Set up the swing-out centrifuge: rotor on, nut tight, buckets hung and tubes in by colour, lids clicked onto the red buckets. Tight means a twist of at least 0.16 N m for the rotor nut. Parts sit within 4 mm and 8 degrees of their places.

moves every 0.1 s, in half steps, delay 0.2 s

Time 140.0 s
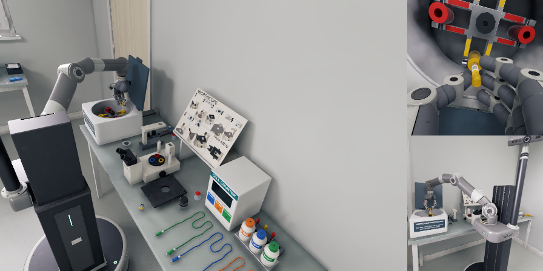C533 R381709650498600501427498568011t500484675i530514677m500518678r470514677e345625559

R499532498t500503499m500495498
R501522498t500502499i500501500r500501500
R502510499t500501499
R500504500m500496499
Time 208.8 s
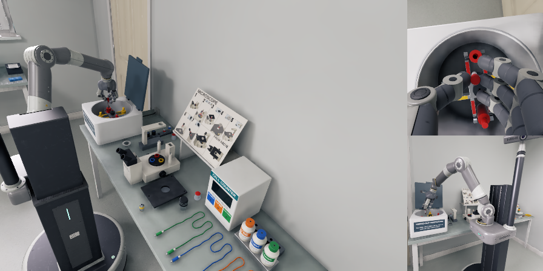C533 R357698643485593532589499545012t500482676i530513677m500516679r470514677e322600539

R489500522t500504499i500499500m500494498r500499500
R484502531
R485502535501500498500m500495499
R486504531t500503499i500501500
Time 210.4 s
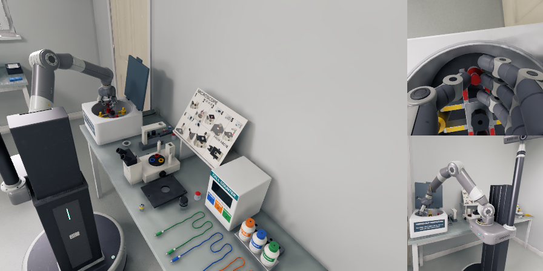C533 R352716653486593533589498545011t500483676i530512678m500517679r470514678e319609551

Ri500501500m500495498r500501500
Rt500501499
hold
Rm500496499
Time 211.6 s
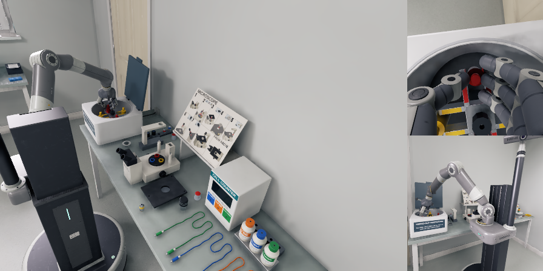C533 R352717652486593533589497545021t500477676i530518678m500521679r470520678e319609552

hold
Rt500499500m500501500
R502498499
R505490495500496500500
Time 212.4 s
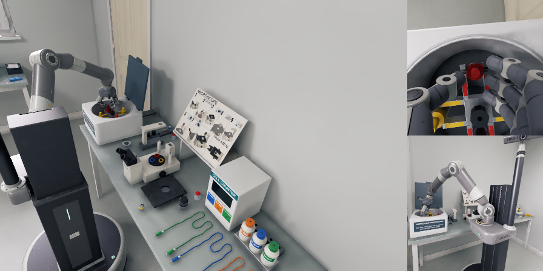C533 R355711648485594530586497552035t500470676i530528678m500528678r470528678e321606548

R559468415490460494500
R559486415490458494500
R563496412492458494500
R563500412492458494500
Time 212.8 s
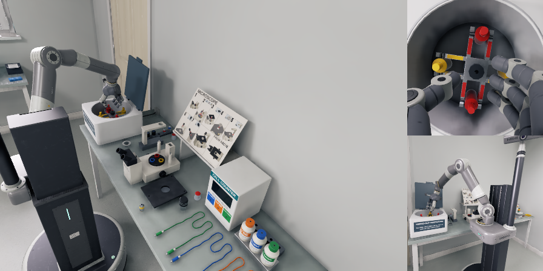C533 R367703630481596521567497574044t500465676i530533678m500532678r470533678e330600540

R559500415492458492500
R555500420493462491500
R548500433494468493500
R531502454495480495500
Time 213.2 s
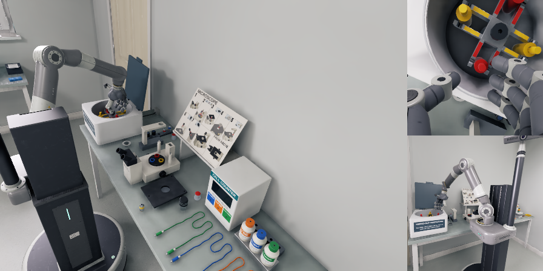C533 R380703612482598511542497591044t500465676i530533678m500532678r470533678e336596533

R514502477497490497500
R504502493498496499500
hold
hold
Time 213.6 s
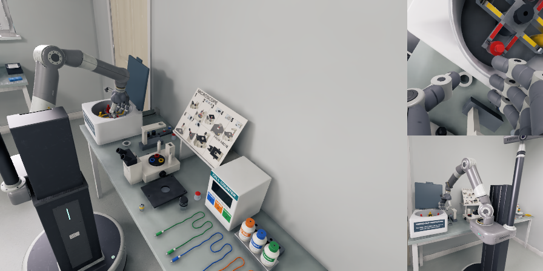C533 R385703605483598507532498595044t500465676i530533678m500532678r470533678e338595531

R500500500
B500500499
B500500493
B500500483
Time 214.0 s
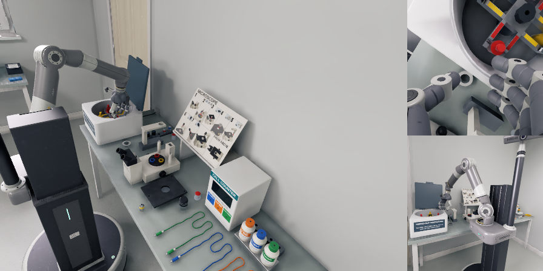C533 R385703605483598507532499595044t500465676i530533678m500532678r470533678e338596532

B500500471
R502500499 B500500460
B500500451
R502500499 B500500442
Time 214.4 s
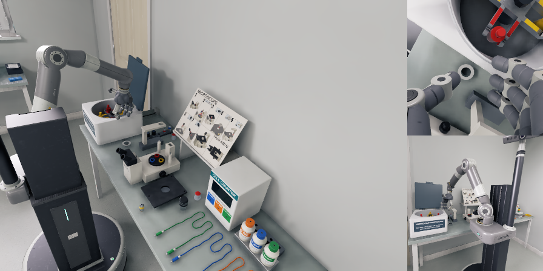C533 R398704600484598509541499591044t500465676i530533678m500532678r470533678e342596532

B500500435
B500500429
B500500426
R501498498 B500500423
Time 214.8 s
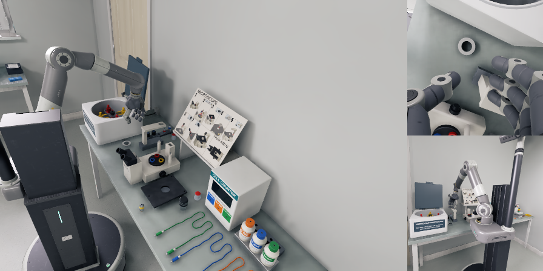C533 R418704589486598511557499582044t500465676i530533678m500532678r470533678e353596531

B500500422
R500500500 B500500424
B500500427
B500500431
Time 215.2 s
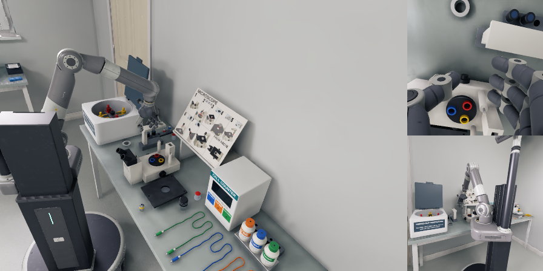C533 R442703567489598514574499567044t500465676i530533678m500532678r470533678e365596527

B500500437
B500500445
B500500455
B500500464
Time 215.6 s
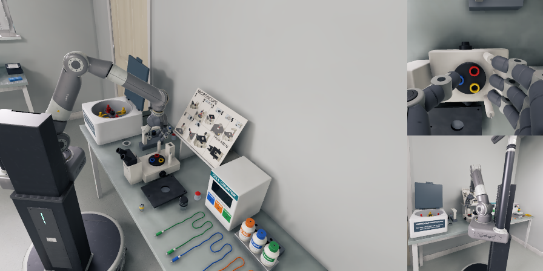C533 R458703546492598516586499551044t500465676i530533678m500532678r470533678e374596521

R499500502 B500500475
B500500486
R499500502
hold
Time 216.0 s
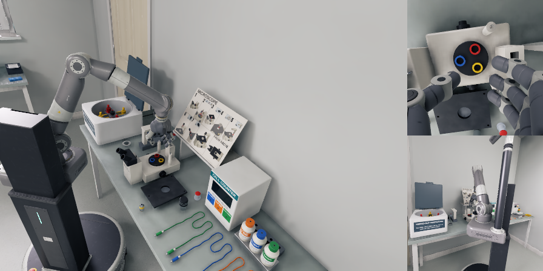C533 R463704537493598517590499544044t500465676i530533678m500532678r470533678e377596518

hold
hold
R507500494500496500500
R517500487498490499500
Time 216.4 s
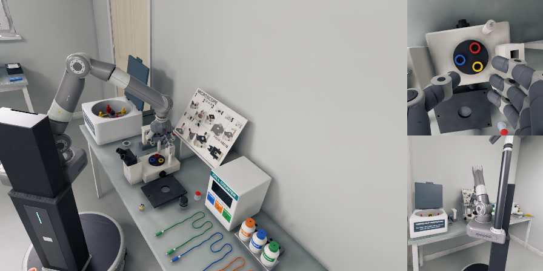C533 R463704537493598517590499544044t500465676i530533678m500532678r470533678e377596518

R539500468495478497500
R561500452493466496500
R576500437492458494500
R583500431492452494500
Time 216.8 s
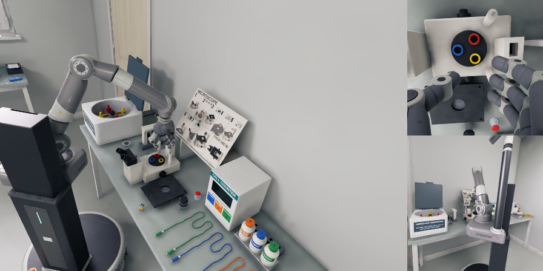C533 R471703530493599512581499558044t500465676i530533678m500532678r470533678e384599519

R584500429492452492500
R584500429493452490500
R584500429493452490500
R584500429493452490500
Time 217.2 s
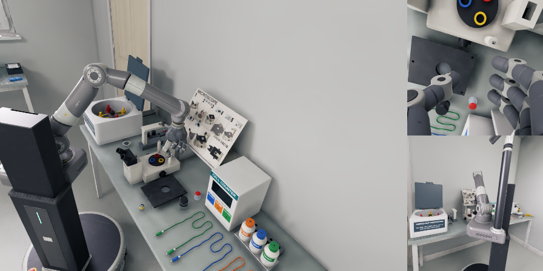C533 R490704515495600504555499584044t500465676i530533678m500532678r470533678e398606517

R584500429494450487500
R582502429496452487500
R579514432498454486500
R574532438499456488500
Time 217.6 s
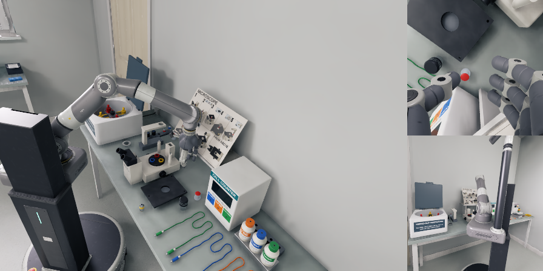C533 R508704499502600500521500598044t500465676i530533678m500532678r470533678e410615509

R554560456499468490500
R534582474500482494500
R514594490499492496500
R504598499
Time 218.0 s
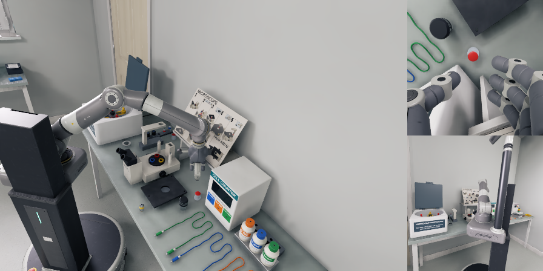C533 R521718488508600501495500600044t500465676i530533678m500532678r470533678e420624502

R499592502
R498580501e515524508
R498554501e510518507
R499528502e505508503
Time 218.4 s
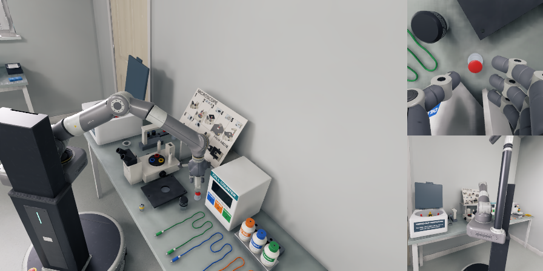C533 R521738488508600500495500600044t500465676i530533678m500532678r470533678e425631503

R498508501e501502502
hold
hold
R501500502
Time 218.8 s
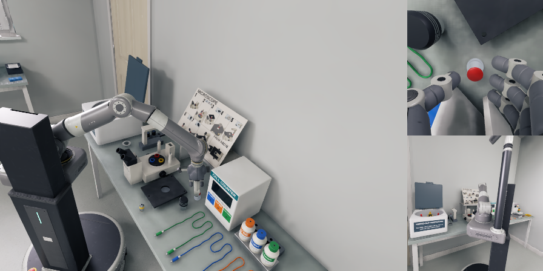C533 R521740488509600500495500600044t500465676i530533678m500532678r470533678e425632503

R501502502
R502516499
R504532499500498500500
R510546499
R515548500
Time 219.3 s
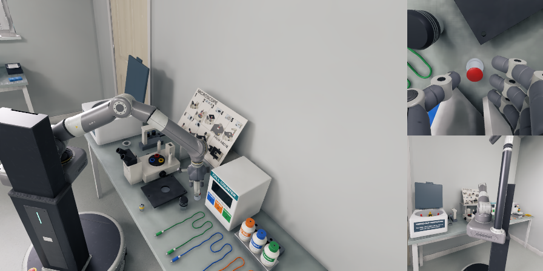C533 R521742488508600500495500600044t500465676i530533678m500532678r470533678e427634503

R511536501
R506520500
R502506501501500498500
hold
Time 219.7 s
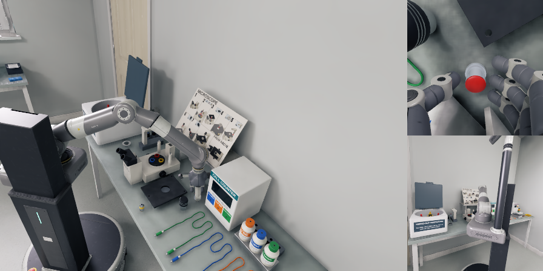C533 R524751488508600500494500600044t500465676i530533678m500532678r470533678e430640503

hold
Rt500504500i500496500m500496500r500496500
Rt500512500i500488500m500488500r500488500
hold
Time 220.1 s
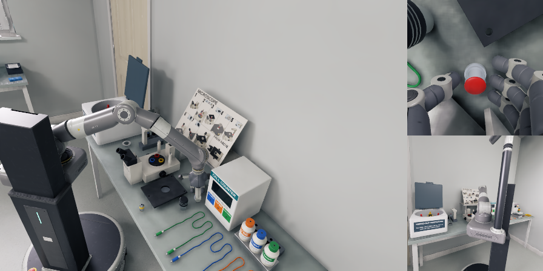C533 R524751488509600501494500600043t500466676i530532678m500532678r470532678e430640502

Rt500503500i500499500m500498500r500499500
Rt500505498i500499499m500498499r500499499
Rt500508497i500498499m500495498r500498499
Rm500494498r500496499
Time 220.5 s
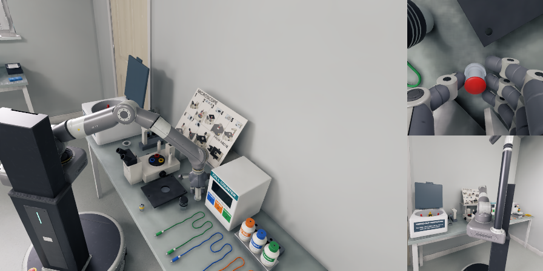C533 R524751488509600501494500600029t500473676i530525678m500525678r470525678e430640502

Rt500507498i500496499m500493498r500496499
Rm500492498
Rm500491498
Rr500499500
R500498500t500509498i500498500m500489497r500497500
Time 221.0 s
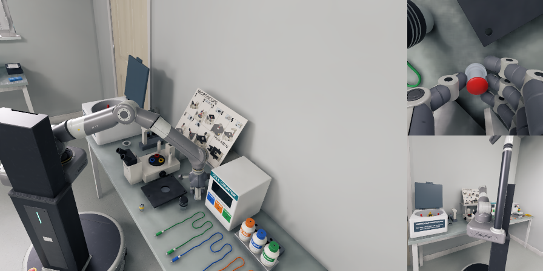C533 R524751488509600501494500600026t500476675i530520676m500525678r470520677e430640502

R496486499t500517494i500493498m500485495r500493498
R492468500t500522491i500491497m500482494r500491497
R478444504t500519492i500493498r500494498
R462428513500502500500t500515494
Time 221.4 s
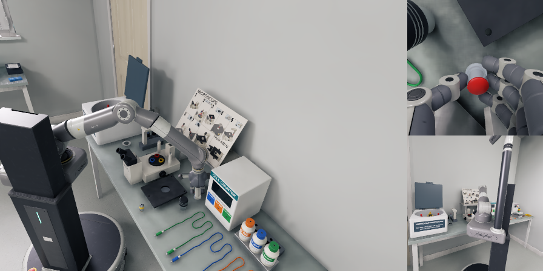C533 R523748488509600501494500600024t500480674i530514675m500527679r470514675e428637502

R445414532500506500500t500510497i500500501m500482495r500500501
R430408553499510502500t500507498i500502501m500483495r500502501
R421402568499512502500t500505499i500503502m500484496r500503502
R419396574501512502500t500503499i500504501m500486496r500504501
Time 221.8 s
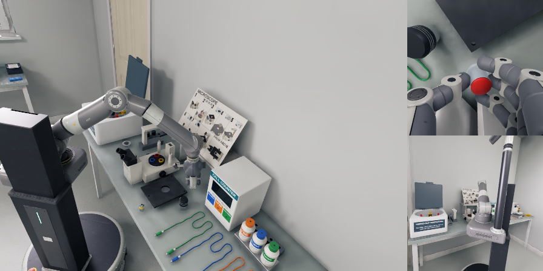C533 R510728497510600500500500600024t500481674i530512675m500528679r470513675e416620507

R419390574501514502500t500502500i500504502m500487497
R419392574499514502500t500501500i500504501m500488497r500504501
R420398576499512502500i500503501m500489497
R420408576501512504500t500502499m500491497r500503501
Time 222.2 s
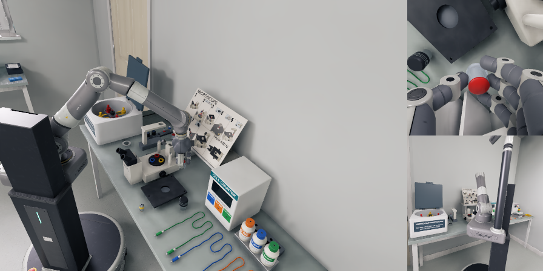C533 R494707511510599500508500600025t500478676i530516677m500526679r470516676e395603513

R420434576501514504500i500502501
R420462576499514502500t500504499i500501500m500490497
R420484578499514502500t500507498m500490497r500499500
R421496576501514502500t500508497i500499499m500489497
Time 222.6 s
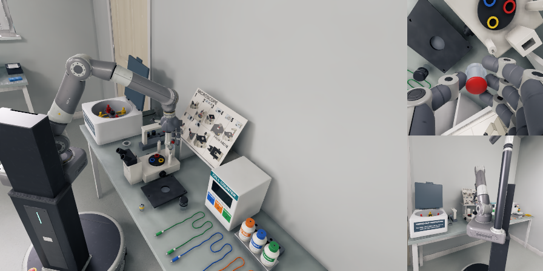C533 R474692530510599498519500598026t500476676i530518677m500525678r470519677e377594513

R421500574501512502500t500509497i500498499r500498499
R421500576501512502500
R420500576501512502500m500488497
R421500574501512502500r500499500
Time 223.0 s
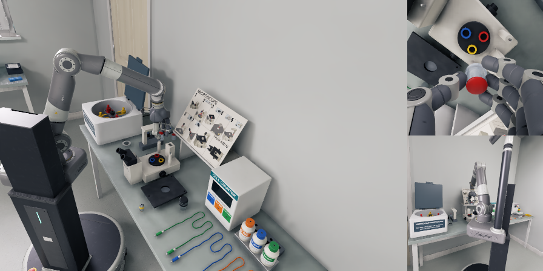C533 R457692546509600498529499596025t500477676i530517676m500525679r470517676e366590511

R421500574501514502500
R421500576500514500500
R421500576500512500500
R419500574501512502500
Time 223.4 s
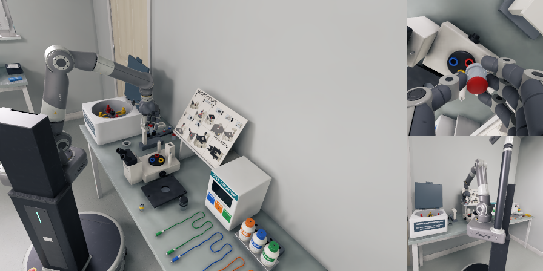C533 R442692560509600497538499593025t500477676i530517676m500525679r470516676e359589510

R421500574501512502500t500507498r500501500
R421500576501512502500
R421500576500512500500t500506498
R421500574500512500500
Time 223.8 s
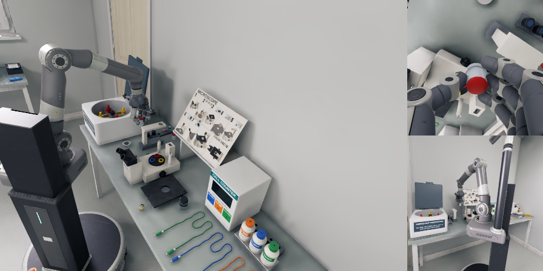C533 R422692579509600496547500588025t500477676i530517676m500525679r470517676e355588512

R421500574501514502500
R421500574502514501500
R421500574502512501500
R421500574500512500500
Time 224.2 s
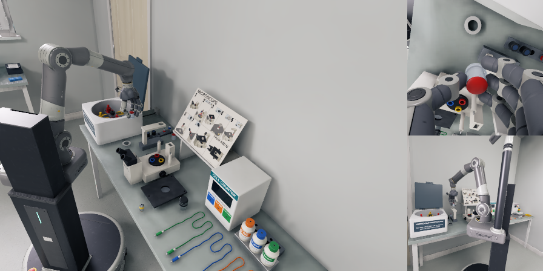C533 R404692595508600495556499583025t500476676i530517676m500525679r470517676e353589517

R421500576500512500500
R423502573501512502500
R429508567502512501500
R439518558502510499500
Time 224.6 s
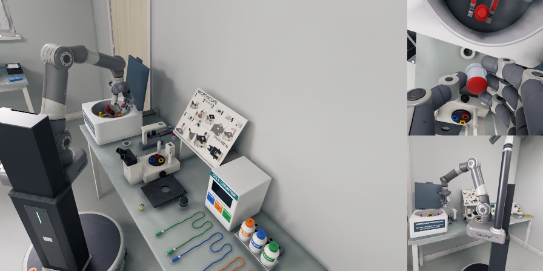C533 R387692611508600494564500577025t500476676i530517676m500525679r470517676e351592526

R457536539
R479552520501502502500e490512530
R493544506502502501500e493508519
R500528500
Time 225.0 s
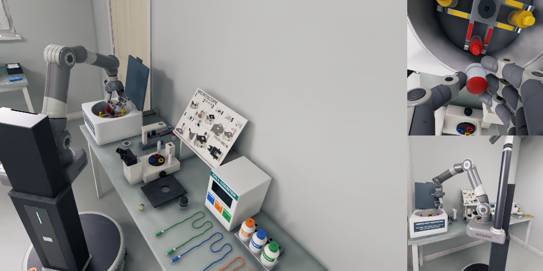C533 R379700619507600494567500575025t500476676i530517676m500525679r470517676e348595535

R501512498
hold
hold
hold
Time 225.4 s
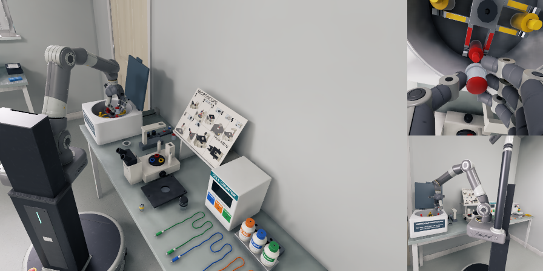C533 R379703619507600494567499574025t500476676i530517676m500525679r470517676e348596535

R498502501502500501500
R496506501507500504500
R496516501515500508500
R494526500520500513500
R496532499518500512500
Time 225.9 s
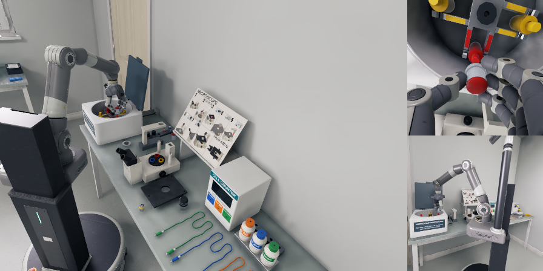C533 R378705619505600498567498574025t500476676i530517676m500525679r470517676e349595533

R496534501512500507500
R498526501
R500518500502500501500
R500514500
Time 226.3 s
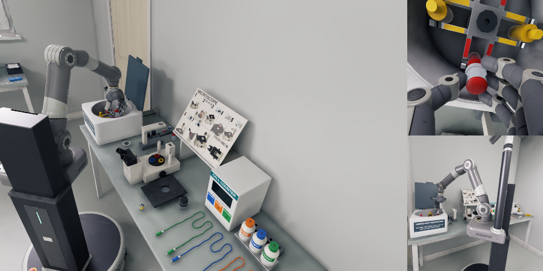C533 R377711620498600509567494574025t500476676i530517676m500525679r470517676e350594532

R500514500
R499512498
R500508500
R500504500
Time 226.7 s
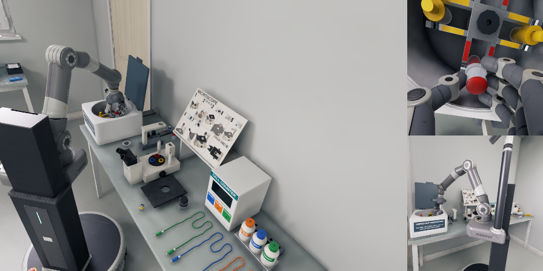C533 R377715620498599510567494574025t500476676i530517676m500525679r470517676e351595533

R499504502
R499502502
R497502503
R497502503497500497500
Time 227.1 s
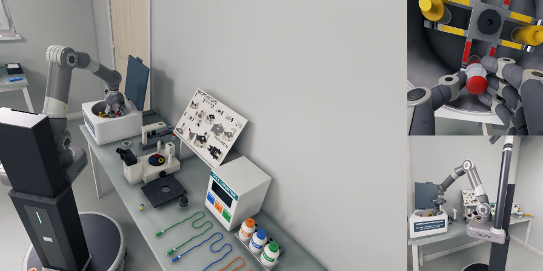C533 R377716620498599510567494574025t500476676i530517676m500525679r470517676e351595534

R497502505492500492500
R497504505487500491500
R497506503485500490500
R497508503487500489500
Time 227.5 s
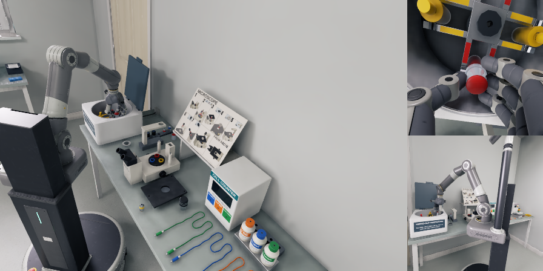C533 R376716621501600506567495574025t500476676i530517676m500525679r470517676e349597537

R499508502489500491500t500508498m500487496r500499500
hold
R500504500498500499500
hold
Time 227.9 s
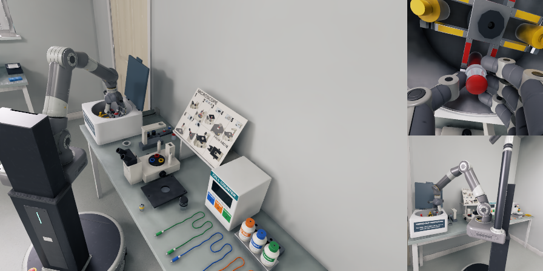C533 R376717621508600497567497574025t500476676i530517676m500525679r470517676e347599541

hold
R500504500
Rt500507498m500489496r500501500
R500500500
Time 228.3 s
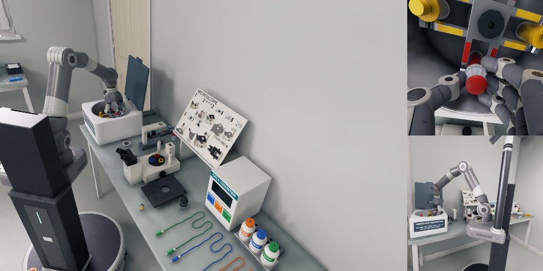C533 R376717621509600497567497574025t500476676i530517676m500525679r470516676e347599541

R500492500
R500478500m500488496
R500468500t500508497m500487496r500499500
R499464498
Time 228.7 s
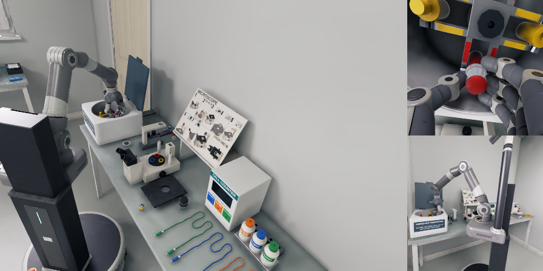C533 R376715621509600496567497574026t500476676i530517676m500525678r470517676e347598540

R501468498
R503476497498500501500t500508498
R507480496
R512478492496500501500
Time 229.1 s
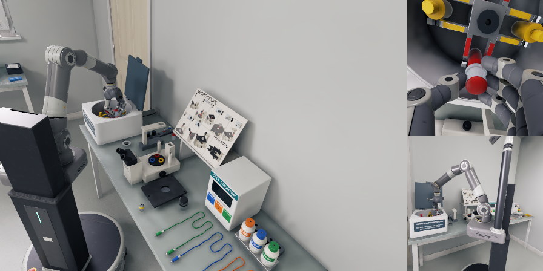C533 R376708621509600497567497574025t500476676i530517676m500525678r470516676e347597537

R512478492
R509484493499500502500
R505492496t500507498m500488497
Rm500489497r500501501
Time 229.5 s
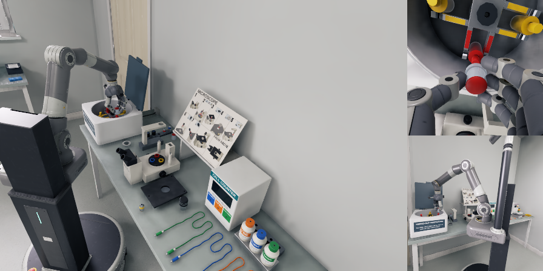C533 R379704619507600495567499574025t500476676i530517676m500525678r470516676e348596536

Rm500488496
Rt500506498i500501500
Ri500501501m500490497
hold
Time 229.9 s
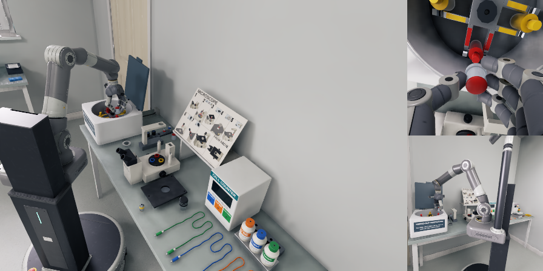C533 R379703619507600495567499574026t500476676i530517676m500525679r470517677e348596536

Rm500489497
R500502500502500501500t500505498m500490497r500501500
R500504500505500505500
R498508499513500511500t500505499
